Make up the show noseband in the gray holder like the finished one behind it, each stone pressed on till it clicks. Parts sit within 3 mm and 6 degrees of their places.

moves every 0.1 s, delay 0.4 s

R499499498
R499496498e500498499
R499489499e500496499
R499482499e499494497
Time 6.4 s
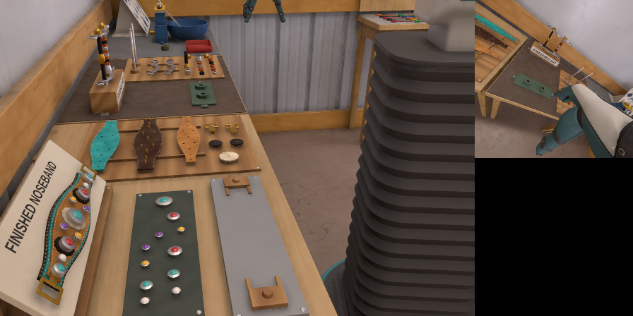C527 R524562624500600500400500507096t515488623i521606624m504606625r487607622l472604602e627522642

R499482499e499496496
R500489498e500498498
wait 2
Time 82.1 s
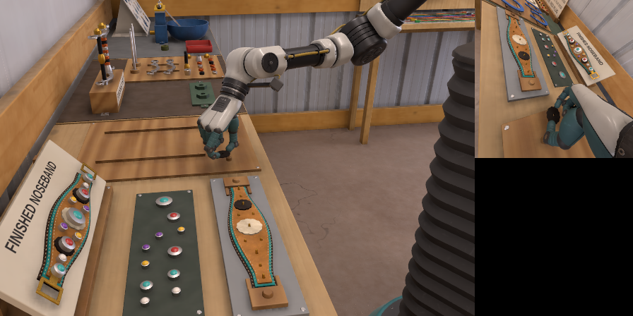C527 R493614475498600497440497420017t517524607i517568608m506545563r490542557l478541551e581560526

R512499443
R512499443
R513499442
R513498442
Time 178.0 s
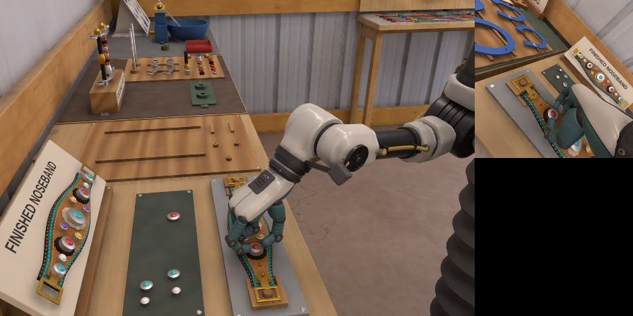C527 R509617396497600498410497457010t518529607i519564608m506545563r490542556l478542551e604579439

R500513499r500500499
R500506499
R500500499
R500499499
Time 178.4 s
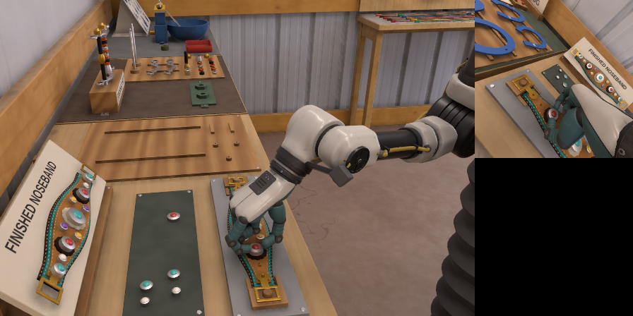C527 R509617396495600498410495457010t518529606i518564607m506545564r490543557l478541552e604579439

hold
hold
Rt502518491i504483490
Rt500506497i501494497
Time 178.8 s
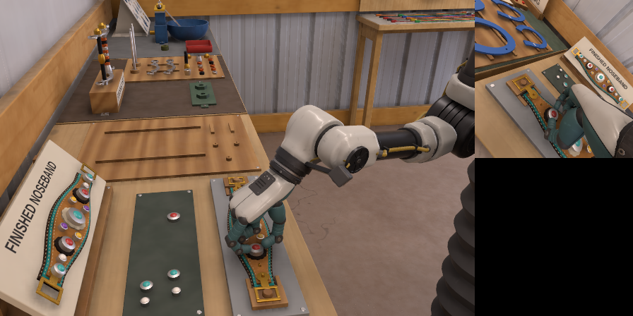C527 R509617396497600498410496457010t518529606i518564608m506545563r490543556l478542551e604579439

Rt500499500i500501500
Rt500496500i500503500
Rt499494502i499505500
Rt499495500
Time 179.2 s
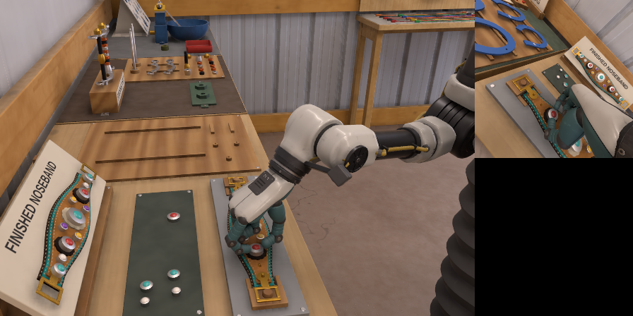C527 R509617396497600498410497457010t518529607i518563608m506545563r490543556l478542551e604579439

Rt500499500i500504500m500499505r500499502l500499501
Rt500501499m500499506r500498506l501498505
R501497499m500501507r500499505l500498504
R501490499m500500506r500499503l501498506
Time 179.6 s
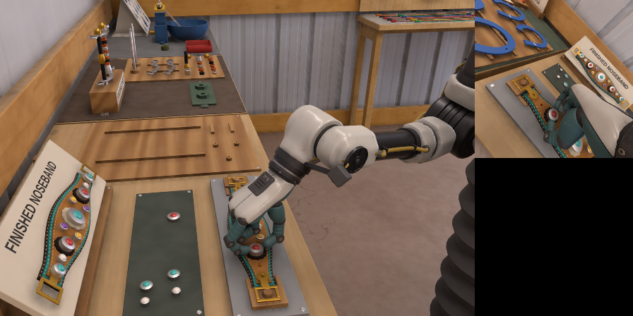C527 R508618396497600498410497457017t517524608i517568608m506545563r490543556l478542551e604579439

R498484498m500500505r500498503
R486483491501497500500i500499500r500498504l501499504
R472489482501494500500t500504500i500495500m500500502r500500504
R459494474500491500500t500506498i500494498m499500500r500501502l500500501
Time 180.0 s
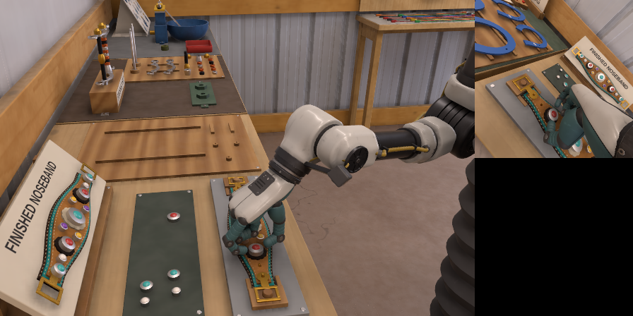C527 R509617396497600498410497457018t517524607i517570608m506544569r490541561l478540555e604579439

R453499470500489500500t500504500i500496500m500500501r500501501
R451502470500489500500t500506498i501493497m500500499r500500499l500501499
R453505471500489500500t500500501i500500501m500500501r500500501l501500500
R462506476500491501500t501504498i501494497m500500499r500500499l500500499
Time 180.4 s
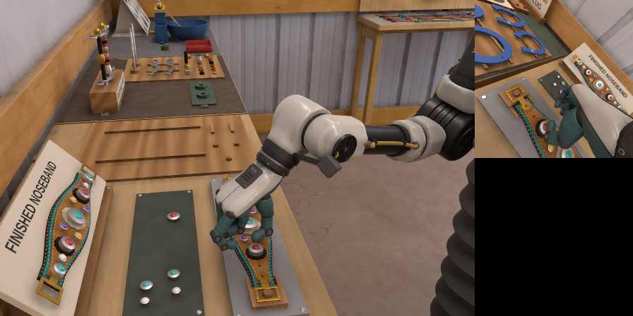C527 R502612392497600499412497453014t517526607i517567608m506544574r490540565l479539559e598579436

R473506482500494501500t500497501i499503501m500500501r500500501l500500501
R487503491500497501500
R496500497i499504502
hold
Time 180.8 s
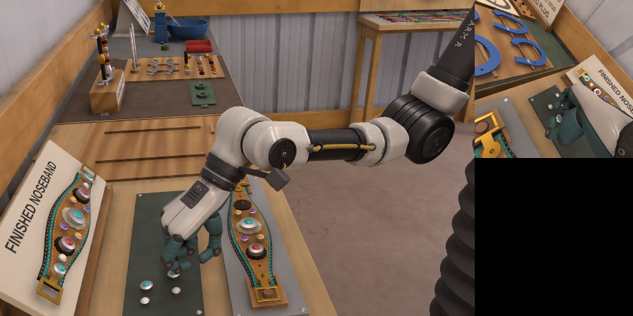C527 R481614379498600499421498439007t517531606i518563607m506543574r490540565l479539559e575572421

hold
hold
hold
hold
